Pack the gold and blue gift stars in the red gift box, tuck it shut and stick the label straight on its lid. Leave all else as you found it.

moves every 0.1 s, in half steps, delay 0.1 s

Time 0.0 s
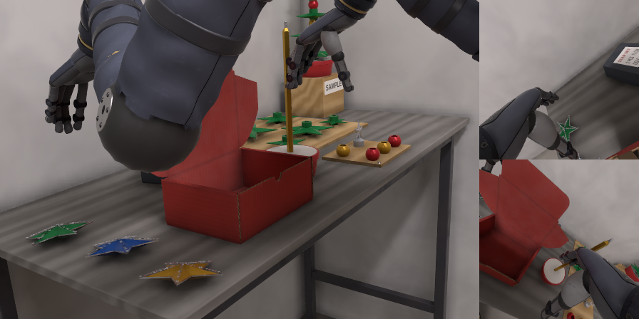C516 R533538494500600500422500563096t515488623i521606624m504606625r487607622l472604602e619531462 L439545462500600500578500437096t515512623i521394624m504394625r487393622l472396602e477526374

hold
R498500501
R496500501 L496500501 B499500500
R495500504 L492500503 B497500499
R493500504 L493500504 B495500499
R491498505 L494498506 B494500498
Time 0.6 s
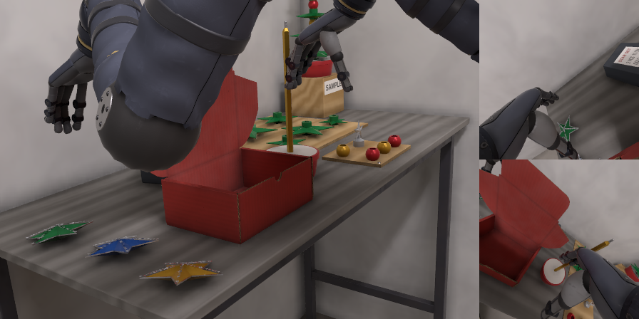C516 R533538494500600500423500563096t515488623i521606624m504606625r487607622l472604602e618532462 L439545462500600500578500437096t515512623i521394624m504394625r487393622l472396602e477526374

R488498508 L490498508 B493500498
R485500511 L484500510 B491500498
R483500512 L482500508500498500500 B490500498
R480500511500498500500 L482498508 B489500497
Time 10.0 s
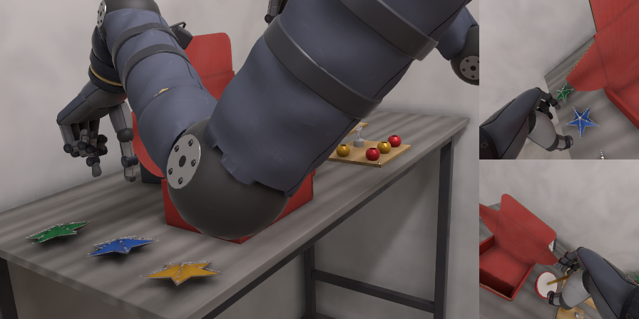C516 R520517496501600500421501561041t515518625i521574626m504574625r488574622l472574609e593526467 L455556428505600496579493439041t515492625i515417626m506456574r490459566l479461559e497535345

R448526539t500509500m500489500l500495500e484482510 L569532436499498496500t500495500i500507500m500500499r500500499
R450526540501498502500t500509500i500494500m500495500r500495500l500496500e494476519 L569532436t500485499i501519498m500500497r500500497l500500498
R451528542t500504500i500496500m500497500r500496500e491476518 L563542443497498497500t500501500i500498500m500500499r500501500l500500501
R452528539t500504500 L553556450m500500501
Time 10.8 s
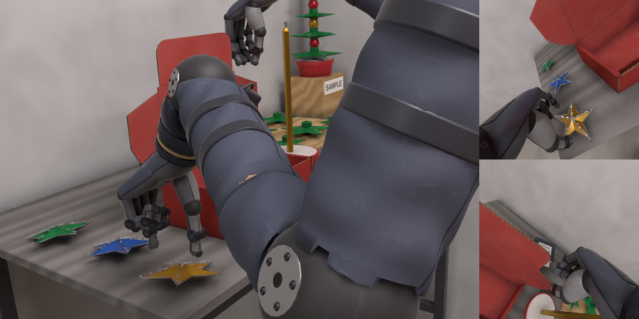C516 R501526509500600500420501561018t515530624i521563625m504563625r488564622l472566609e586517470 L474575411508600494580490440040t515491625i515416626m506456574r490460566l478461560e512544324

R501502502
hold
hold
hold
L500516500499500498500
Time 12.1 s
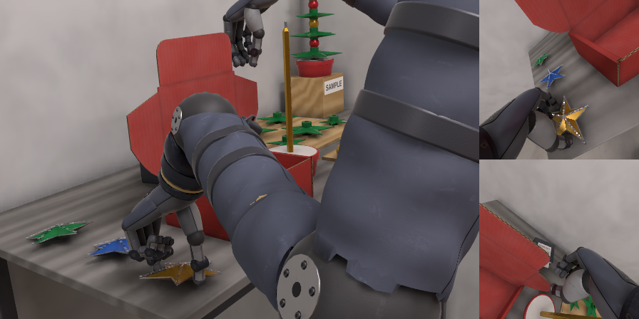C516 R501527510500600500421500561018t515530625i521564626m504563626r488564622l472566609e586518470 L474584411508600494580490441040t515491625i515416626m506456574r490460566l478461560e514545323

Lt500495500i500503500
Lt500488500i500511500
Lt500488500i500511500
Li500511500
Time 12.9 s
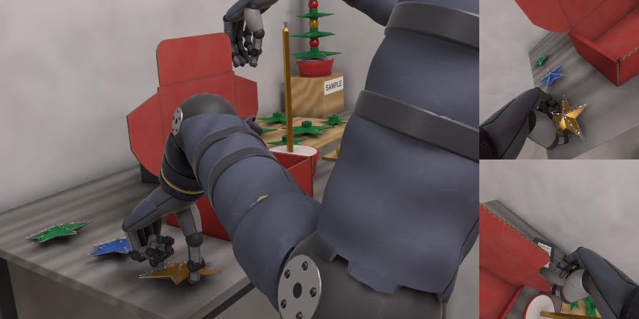C516 R501527510500600500421500561018t515530625i521564626m504563626r488564622l472566609e586518470 L474584411508600494580490440027t515481624i515423625m506456572r490460564l479461558e514545323

Lm500500497r500500497l500500497
Lm500500497
Lm500500497r500500497l500500498
hold
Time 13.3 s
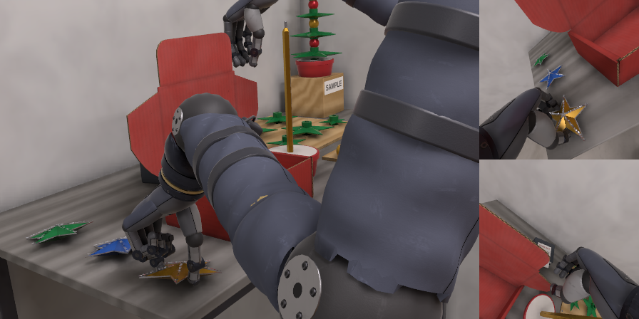C516 R501527510500600500421500561018t515530625i521564626m504563626r488564622l472566609e586518470 L474584411508599494580490441026t515480624i515423625m506456568r491460560l479461554e514545323

Lm500500497r499499498l500499498
L500498500
L500480500
L501456502m500499499r500499499l500499499
L505438509
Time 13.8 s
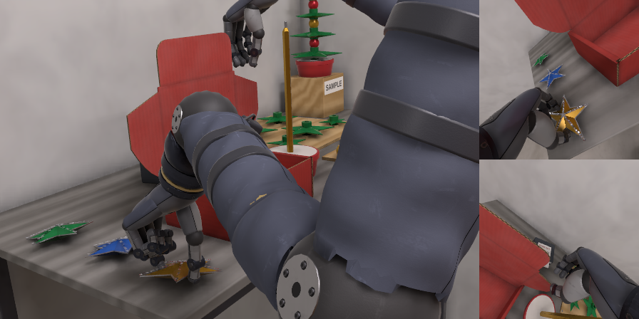C516 R501527510500600500421500561018t515530625i521564626m504563626r488564622l472566609e586518470 L474581411509599494580490441026t515480624i515424625m506456565r490459559l479460553e513544323

L513430519500498500500
L526424533e482496546
L538422548500496500500
L549442564498494501500
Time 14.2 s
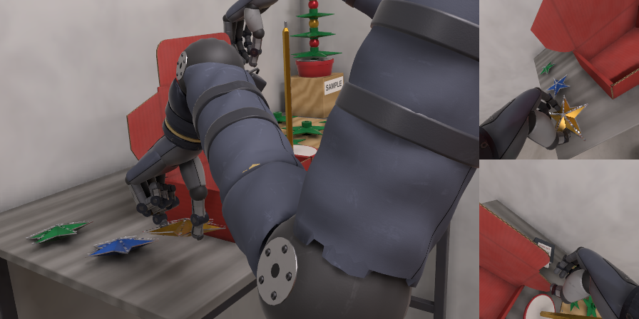C516 R501527510500600500421500561018t515530625i521564626m504563626r488564622l472566609e586518470 L478565416508599494581490442026t515480624i515424625m506455565r490458558l478459552e510544333

L558466577500494500500
L557482588500494500500e495484584
L552490592500494500500e468464581
L539494597500492500500e467456583
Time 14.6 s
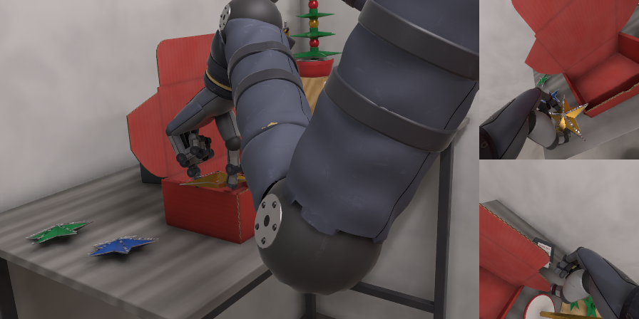C516 R502527510500600500421500561018t515530625i521564626m504563626r488564622l472566609e586518470 L490558434508600494583490446026t515480624i515424625m506455565r490458558l478459552e508540352

L530498600499490498500e493462591
L523498604500490500500e518466595
L521498605502492499500e525462593
L521500605502492499500e511446589
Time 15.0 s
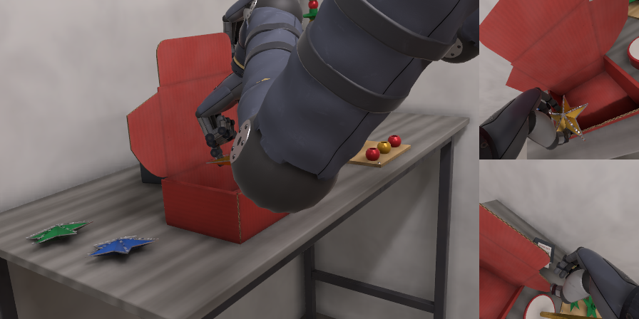C516 R501527510500600500421500561018t515530625i521564626m504563626r488564622l472566609e586518470 L496558457509599494587489452026t515480624i515424625m506455565r490458558l478459552e510531373

L519508599502492499500e501434584
L511528570503494501500e496448556
L507542538503496501500e494470527
L501532515502498499500e491484511
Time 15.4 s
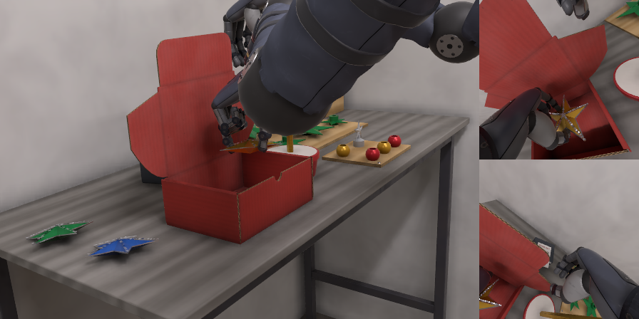C516 R501527510500600500421500561018t515530625i521564626m504563626r488564622l472566609e586518470 L500562475509599495589490456026t516480624i515424625m506455565r490458558l478459552e509520386

L501512504e491490503
L500502500
hold
hold
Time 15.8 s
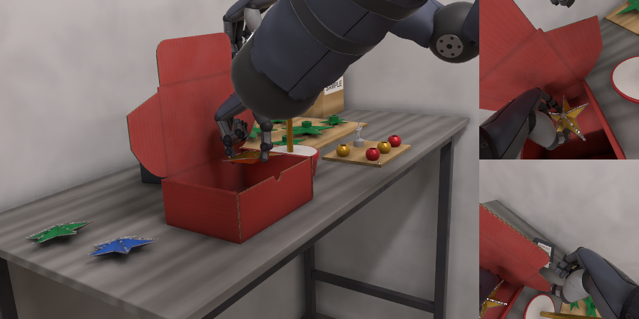C516 R501527510500600500421500561018t515530625i521564626m504563626r488564622l472566609e586518470 L500564476509599496590490457026t516480624i515424625m506455565r490458558l478459552e508518387

hold
L501526497e496498499
L502550499e490492501
L498560501e491490503
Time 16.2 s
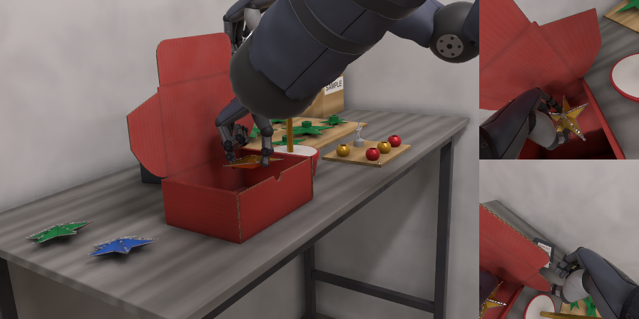C516 R501527510500600500421500561018t515530625i521564626m504563626r488564622l472566609e586518470 L500570476509599495590490457026t516480624i515424625m506455565r490458558l478459552e507518387

L498558501e496490506
L499548498e497490505
L502532499e498490507
L502522499e498492507
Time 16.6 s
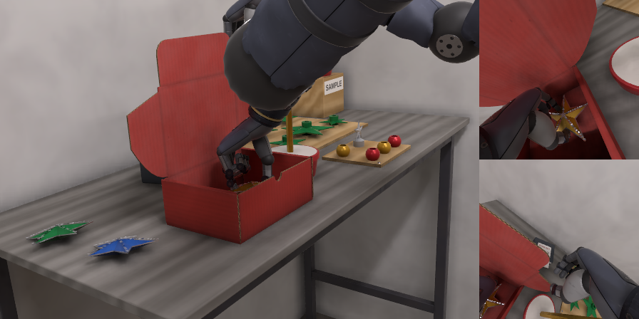C516 R501527510500600500421500561018t515530625i521564626m504563626r488564622l472566609e586518470 L500581476509599495590490457026t516480624i515424625m506455565r490458558l478459552e506515388

L500516500e499496504
L498508501
L500502500t500495499i500505499r500499499
Lt500498500i500502500r500499500
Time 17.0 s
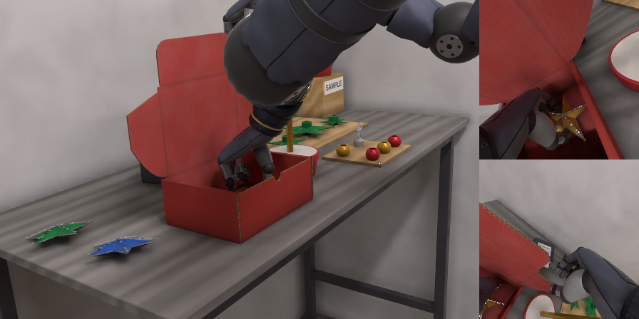C516 R501527510500600500421500561018t515530625i521564626m504563626r488564622l472566609e586518470 L500583476509599496590490457026t515481624i515424625m506455565r490458558l478459552e506515389

Lt500501500i500499500r500501500
Lt500502500i500498500r500501500
Lt500503500i500496500
Lt500504500i500495500
Lt500507500i500493500m500501504r500500502l500501503
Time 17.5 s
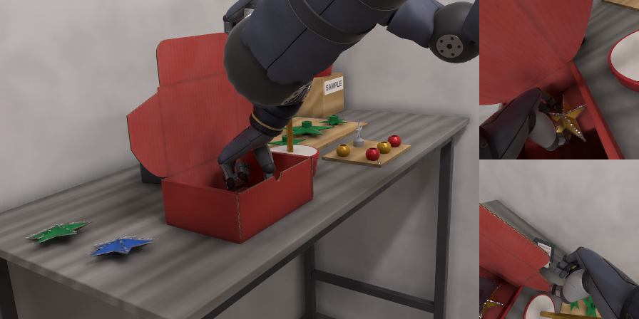C516 R501527510500600500421500561018t515530625i521564626m504563626r488564622l472566609e586518470 L500583476509599496590490457030t515483624i515421625m506455565r490459558l478459552e506515389

Li500493500m500500506
Li500494500m500500506r500501506
Lm500500505l500500502
Lm500501504r500501504
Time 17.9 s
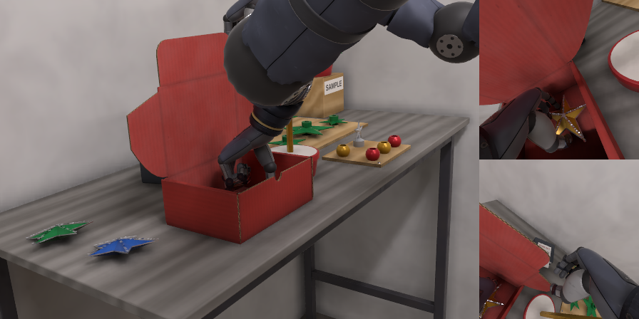C516 R501527510500600500421500561018t515530625i521564626m504563626r488564622l472566609e586518470 L500583476509599496590490457040t515489624i515415625m506456571r490460562l478460555e506515389

Lr500500502l500500502
Lr500500502
Li500499500l500500502
hold
L500496500i500500501l501501502
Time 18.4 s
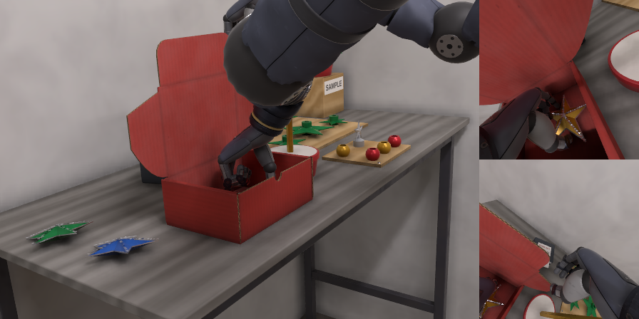C516 R501527510500600500421500561018t515530625i521564626m504563626r488564622l472566609e586518470 L500583476509599496590490457040t515490624i515414625m506457574r490460566l478460558e506515389

L500472500e482480502
L500442500t500501500i500502500e463458504
L501418497e456448502
L501410491e457454498
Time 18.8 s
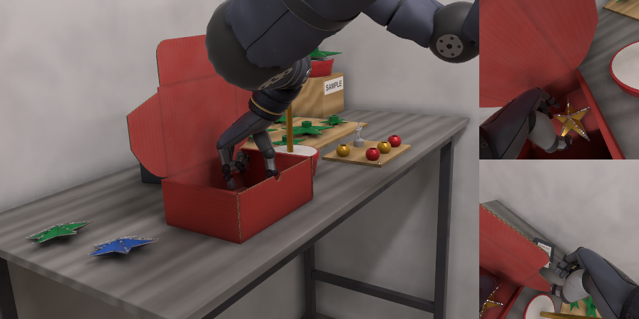C516 R501527510500600500421500561018t515530625i521564626m504563626r488564622l472566609e586518470 L500572476509600496590490457040t515491624i515415626m506457574r490460566l479461559e500508389

L490418472500496500500e453468480
L474434450500494500500e446482459
L460462431499492498500e442492442
L449488418497492499500e445502430
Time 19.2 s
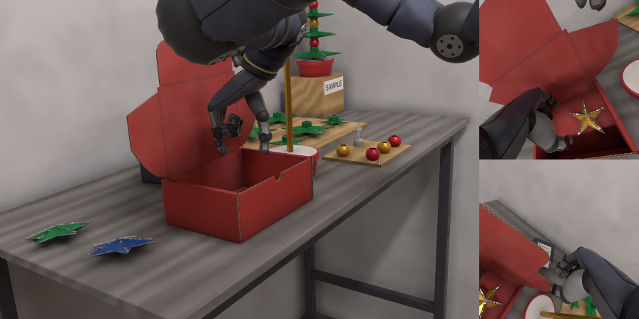C516 R502527510500600500421500561018t515530625i521564626m504563626r488564622l472566609e586518470 L495558466509600497591490460040t515491624i515416625m506457574r490460566l479461559e488503380

L446500415497490499500e449504424
L446502415499490498500e452502421
L441502421500490500500
L435504427498490501500
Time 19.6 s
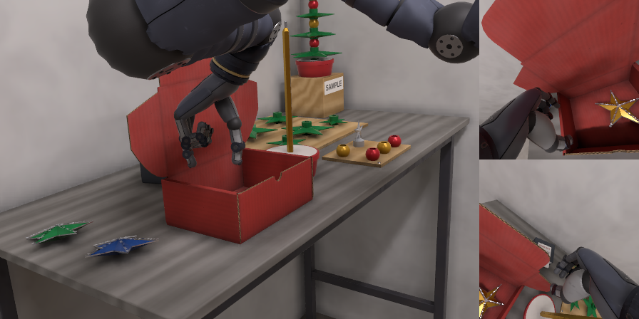C516 R501527510500600500421500561018t515530625i521564626m504563626r488564622l472566609e586518470 L483558448509600497594490467040t515491624i515416625m506457574r490460566l479461559e478504363

L427506434497490499500
L422508438499490498500e476490434
L417510444500488500500e480488441
L416516452500488500500e486492452
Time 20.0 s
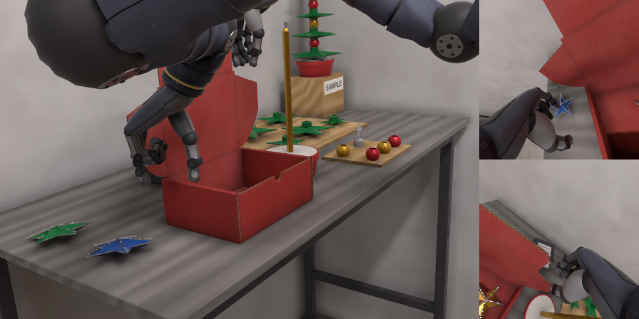C516 R501527510500600500421500561018t515530625i521564626m504563626r488564622l472566609e586518470 L466559434510599498596490475040t515491624i515416625m506457574r490460566l479461559e472502349

L424538475500492500500e497504478
L434558499500496500500e506514504
L450562515
L467552522501498502500
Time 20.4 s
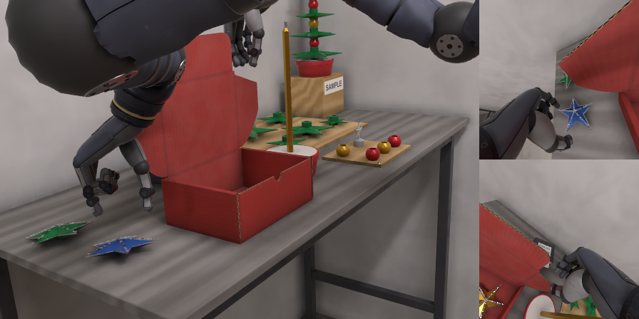C516 R501527510500600500421500561018t515530625i521564626m504563626r488564622l472566609e586518470 L451570432511599498597489479040t515491624i515416625m506457574r490460566l479461559e473504347

L486530515
L497510505
hold
hold
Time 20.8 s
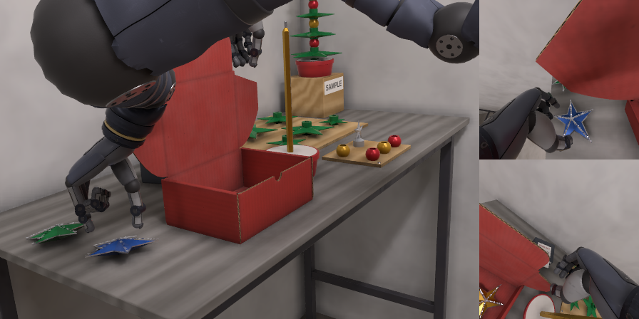C516 R501527510500600500421500561018t515530625i521564626m504563626r488564622l472566609e586518470 L449574433510599498597490480040t515491624i515416625m506457574r490460566l479461559e474506350

hold
hold
L501518502
L501536502498502501500
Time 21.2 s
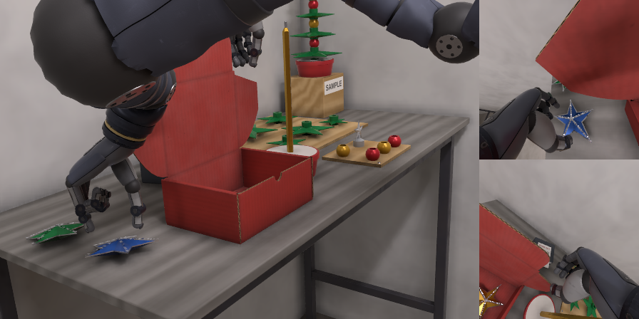C516 R501527510500600500421500561018t515530625i521564626m504563626r488564622l472566609e586518470 L449576434510599498597490480040t515491624i515416625m506457574r490460566l479461559e475506350

L500540500
L500532500
L502524499
L502516499
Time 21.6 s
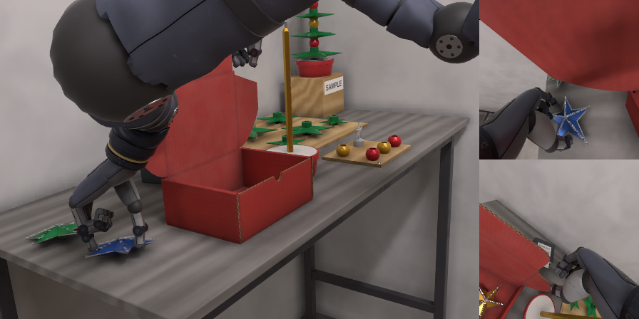C516 R501527510500600500421500561018t515530625i521564626m504563626r488564622l472566609e586518470 L449583434510599497597490479040t515491624i515416625m506457574r490460566l479461559e477510352

L500508500
hold
hold
Lt500496500i500504500
Lt499488500i500512500
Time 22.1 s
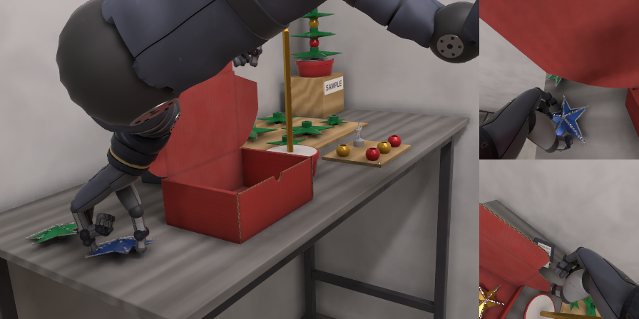C516 R502527510500600500421500561018t515530625i521564626m504563626r488564622l472566609e586518470 L449584434509600498597491479039t515491624i515416625m506457574r490460566l479461559e477510352

Li500512500
Lt500499500i501502500
Lt501496499i501505499m500500499r500500498l500500499
Lt501495499i501506499m500500497r500500497l501500497
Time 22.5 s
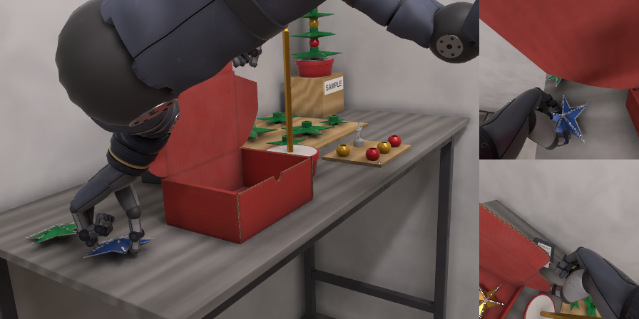C516 R501527510500600500421500561018t515530625i521564626m504563626r488564622l472566609e586518470 L449584434509600498597491479029t515483624i515423625m506457574r490460566l479461559e477510352

Lt501494499i501507499
Lt500494500i501507500m500500497r500500497l501500497
Lm500500497r500500497
Li501507500m500500497r500500497l500500498
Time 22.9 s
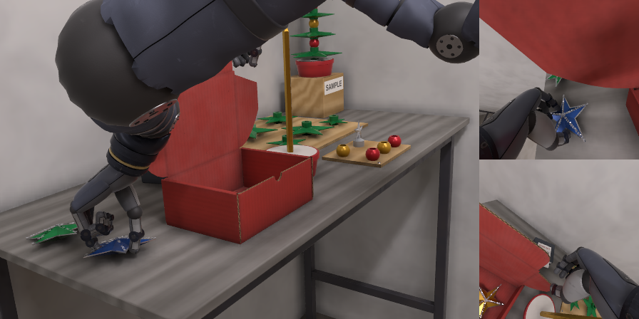C516 R501527510500600500421500561018t515530625i521564626m504563626r488564622l472566609e586518470 L449584434509600498597491479026t515481624i515424625m506456570r490460562l479461556e477510352

Lt500494499i501508499m500500497r500500497l500500498
hold
Lt500493499i501509499m500500497r500499498l500499498
L502500499
L502482499
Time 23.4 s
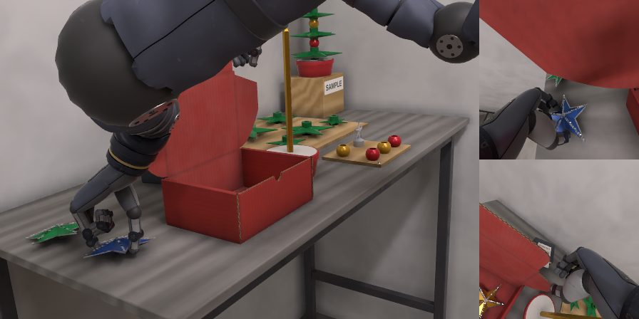C516 R501527510500600500421500561018t515530625i521564626m504563626r488564622l472566609e586518470 L449584434509600498597491479026t515481624i515424625m506456566r491460559l479460553e477510352

L504460499m500499499r499499499l500499499e487478492
L513444500500506500500
L527438497500512500500
L544430498500518500500
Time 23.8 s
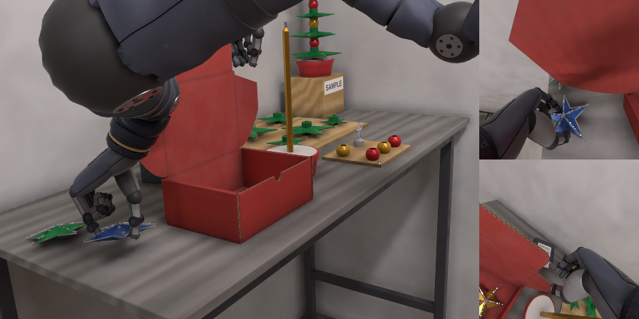C516 R501527510500600500421500561018t515530625i521564626m504563626r488564622l472566609e586518470 L451575434509600497597490476026t515481624i515425625m506456564r490459557l478459552e474505349

L558426503499526498500
L568440521499536498500e489476498
L573460541499542498500e495480516
L568476551499546498500
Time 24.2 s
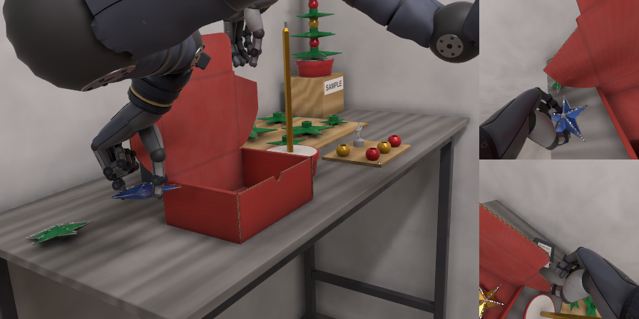C516 R501527509500600500421500561018t515530625i521564626m504563626r488564622l472566609e586518470 L464561436508600495589490455026t515481624i515425625m506455564r490459557l478459552e472501348

L559488550500546500500
L548494543500546500500
L540494537500546500500
L534496531501546497500
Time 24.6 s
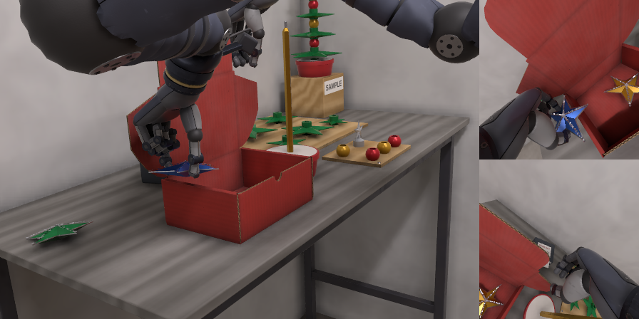C516 R501527510500600500421500561018t515530625i521564626m504563626r488564622l472566609e586518470 L476558447506599492568490427026t515481624i515425625m506455564r490459557l478459552e473500354

L529498528501546497500
L524498526500546500500e498486511
L520498523500546500500e498484513
L520500523502546499500e500490513
